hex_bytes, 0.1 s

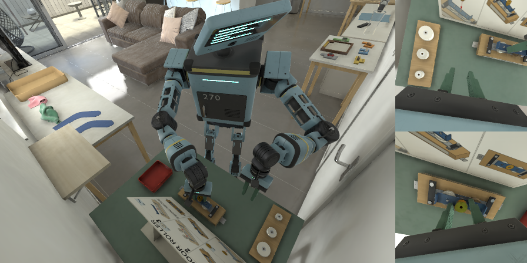R -62 811 361, -1 100 -1, -98 -1 20, 36. L 145 748 339, -25 93 -28, -76 0 65, 30. Base. Camera 877, -6 72 69, 100 9 0

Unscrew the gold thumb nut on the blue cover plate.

7FF7FB803802806A92ACE800800800800800800BA9800800800
